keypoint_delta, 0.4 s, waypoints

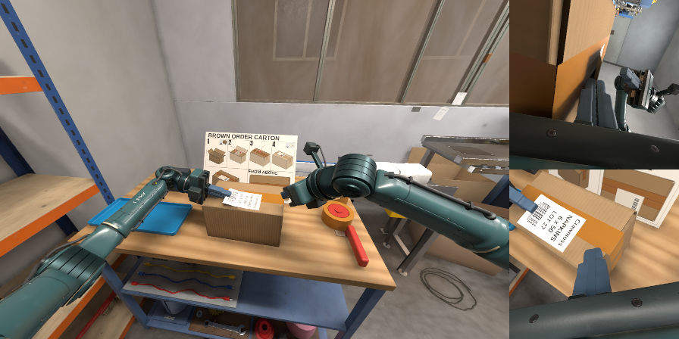R 89 299 379, -40 68 61, 84 0 55, 0. L -90 349 441, 96 22 -16, 22 -98 -3, 0. Base. Head 8 30. Camera 507, 0 50 87, 100 0 0

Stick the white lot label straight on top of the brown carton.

R424522539501513485500513487 L500501500499503500501494500 B500500500 E499500
